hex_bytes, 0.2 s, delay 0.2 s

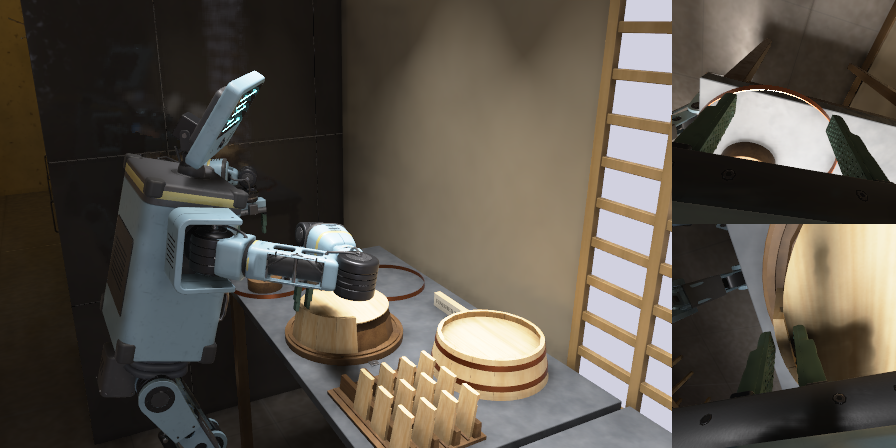R -106 765 1558, -15 99 -7, 89 17 42, 19. L -323 753 2154, 0 100 -2, 89 0 46, 88. Base. Camera 884, 0 32 95, 100 1 0

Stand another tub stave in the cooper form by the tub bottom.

7808036E9800800800D2880080080080080080032D800800800
